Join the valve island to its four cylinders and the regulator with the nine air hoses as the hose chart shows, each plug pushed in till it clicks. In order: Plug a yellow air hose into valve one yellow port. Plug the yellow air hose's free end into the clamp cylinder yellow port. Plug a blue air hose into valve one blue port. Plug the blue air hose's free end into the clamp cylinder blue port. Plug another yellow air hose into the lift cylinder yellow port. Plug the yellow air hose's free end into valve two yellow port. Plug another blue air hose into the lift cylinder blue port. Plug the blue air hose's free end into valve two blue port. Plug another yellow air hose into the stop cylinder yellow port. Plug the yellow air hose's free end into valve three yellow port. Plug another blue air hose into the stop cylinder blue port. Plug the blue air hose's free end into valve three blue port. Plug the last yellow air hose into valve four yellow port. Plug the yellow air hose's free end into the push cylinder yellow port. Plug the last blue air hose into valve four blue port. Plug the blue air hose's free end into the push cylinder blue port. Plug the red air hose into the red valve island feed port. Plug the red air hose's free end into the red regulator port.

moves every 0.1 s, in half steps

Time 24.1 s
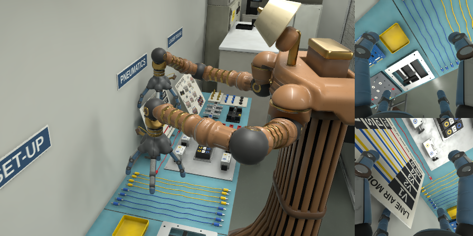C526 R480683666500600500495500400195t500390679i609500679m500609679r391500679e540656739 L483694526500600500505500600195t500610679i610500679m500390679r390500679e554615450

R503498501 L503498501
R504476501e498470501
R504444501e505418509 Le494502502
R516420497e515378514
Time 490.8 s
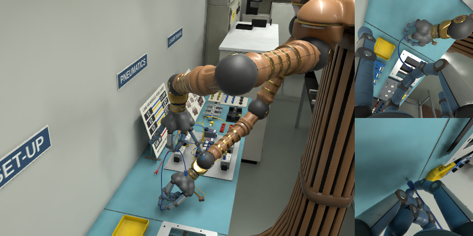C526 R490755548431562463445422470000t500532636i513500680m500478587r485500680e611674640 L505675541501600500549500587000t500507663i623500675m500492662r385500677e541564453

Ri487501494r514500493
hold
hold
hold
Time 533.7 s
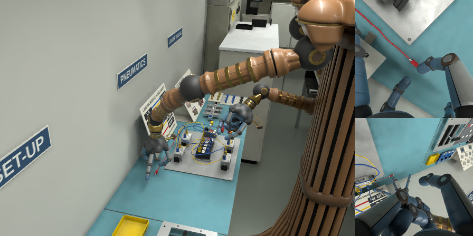C526 R562693606435567463442426466000t500532635i530500679m500476587r470500679e711665636 L478751623500600500597500474026t500523663i644500660m500477663r355500659e520614554

L502530499
R502500499 L503538501
L500536500
L502532499
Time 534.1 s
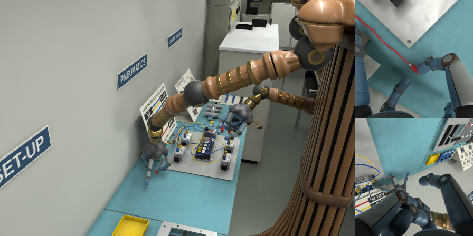C526 R562693606435567463442426466000t500532635i530500679m500476586r470500679e711665636 L478760623501600500597499474026t500523663i644500660m500477663r355500659e524621559

L502526499
L503522501
L502520499
L502512499
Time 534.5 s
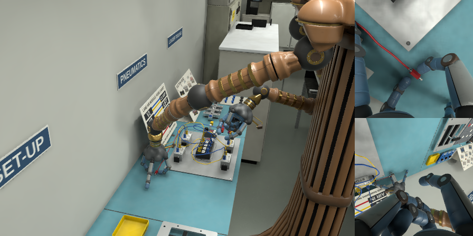C526 R562693606435567463442426466000t500532635i530500679m500476587r470500679e711665636 L478765623501600500597499474026t500523663i644500660m500477662r355500659e528626562

hold
L503500498i504500496
Li505500495
Lt500498500i503500497m500502500
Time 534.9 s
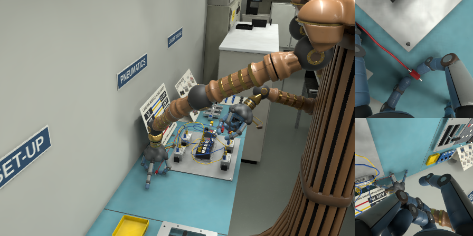C526 R562693606435567463442426466000t500532635i530500679m500476586r470500679e711665636 L478765623500600500597500474025t500522662i644500659m500477662r355500659e529626562

Lt500496500i502500498m500504500
Lt500496501
Lt500496501m500504501
Lt500496501m500504501
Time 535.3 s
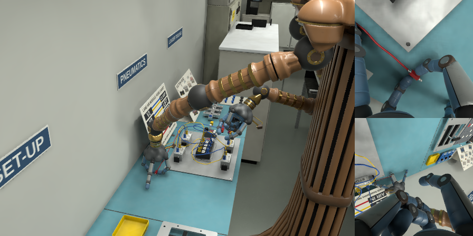C526 R562693606435567463442426466000t500532635i530500679m500476587r470500679e711665636 L478765623500600500597500474015t500517663i643500660m500482662r355500659e528626562

Lt500495500m500504500
Lt500495500m500505500
Lt500496497i502500498m500506496r499500499
Lt500489491i499500501m500518486r502500502
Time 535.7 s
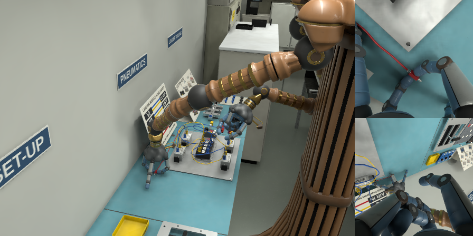C526 R562693606435567463442426466000t500532635i530500679m500476586r470500679e711665636 L478765623500600500597500474009t500513663i643500660m500485663r356500659e528626562

Lt500490492i497500503m500516488r505500504
Lt500493495i496500503m500512492r505500504
Lt500496498m500508496
Lt500497499i497500502m500505498r500500499
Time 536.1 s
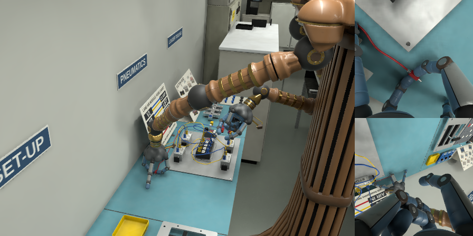C526 R562693606435567463442426466000t500532635i530500679m500476586r470500679e711665636 L478765623500600500597500474009t500513663i642500661m500485663r362500664e528626562

Lt500497498i495500504r498500498
hold
L502498499
L502482496
L500466493i497500502r496500497
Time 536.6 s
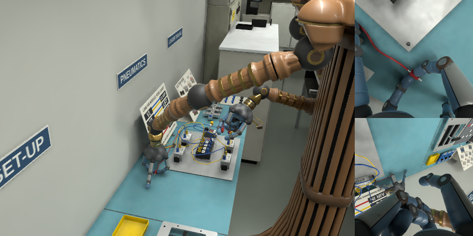C526 R562693606435567463442426466000t500532635i530500679m500476586r470500679e710665636 L478763623500600500597500474007t500512662i639500663m500486662r363500665e527625561

L498466478m500505497
L495476461t500497498m500506496
L490488443t500496498i499500501r498500499
L487494430t500495497m500507495
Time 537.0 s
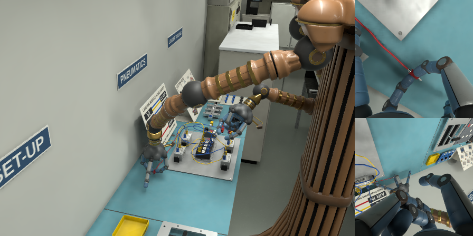C526 R562693606435567463442425466000t500532635i530500679m500476586r470500679e711665636 L476758615500600500597500474007t500513663i638500664m500486662r359500662e521619551

L488498420
L486498417t500494496i498500502m500509494r504500503e494504430
L484498418t500494495i497500502m500510493r505500504e498508433
L487500426e500504443
